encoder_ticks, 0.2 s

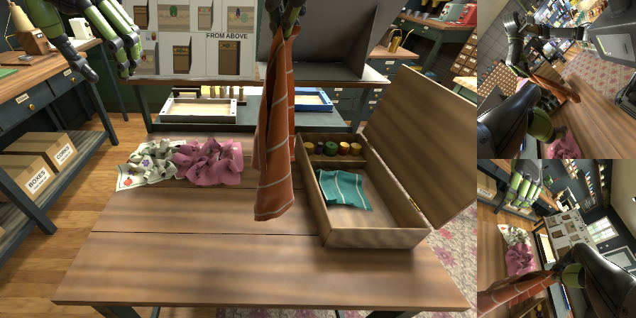R joints 136 33 -87 92 101 -74 19, 469 -50 475, 31 -7 -95, 70 69 18, 0, tips 11 45 125, 21 51 126, 2 52 127, -13 47 122, -28 49 109. L joints 125 47 -88 75 147 -93 -54, 426 200 430, 5 -18 -98, 15 97 -18, 40, tips 15 -19 125, 21 -74 125, 4 -74 125, -13 -75 122, -27 -77 109. Torso joints 356. Base. Head 0 40. Camera 108 15 538, 76 -1 -65, 0 -100 1
3591,2425,1053,3096,3196,1207,2264,0,11,45,125,21,51,126,2,52,127,-13,47,122,-28,49,109,3469,2586,1041,2903,3725,985,1435,40,15,-19,125,21,-74,125,4,-74,125,-13,-75,122,-27,-77,109,356,0,0,2048,2048,2504

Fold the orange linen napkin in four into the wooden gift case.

3591,2425,1052,3096,3195,1207,2263,0,19,77,110,19,31,117,5,41,121,-13,47,122,-28,49,109,3488,2595,1004,2905,3720,995,1520,41,15,-19,125,21,-75,125,4,-75,125,-13,-75,122,-27,-77,109,356,0,0,2048,2048,2504
